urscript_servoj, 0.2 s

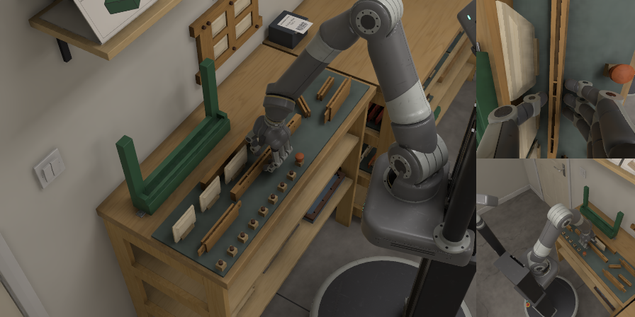R joints 36 24 24 130 -35 22 -157, 505 -109 51, 19 -5 -98, -94 27 -20, 30, tips 0 -28 176, 30 25 178, 0 25 178, -30 25 178. Torso joints 778. Base. Camera 113 1133 1505, 24 -62 -75, -95 -31 -5
servoj([0.6207, 0.4124, 0.4213, 2.2621, -0.6188, 0.3919, -2.7327])
rq_move(205)
set_thumb([0.000, -0.028, 0.176])
set_index([0.030, 0.025, 0.178])
set_middle([0.000, 0.025, 0.178])
set_ring([-0.030, 0.025, 0.178])
set_torso([0.778])
set_base([0.000, 0.000, 0.0000])

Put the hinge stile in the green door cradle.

servoj([0.6172, 0.4168, 0.4182, 2.2637, -0.6310, 0.3844, -2.7171])
rq_move(206)
set_thumb([0.000, -0.027, 0.175])
set_torso([0.779])
set_base([0.000, 0.000, -0.0004])
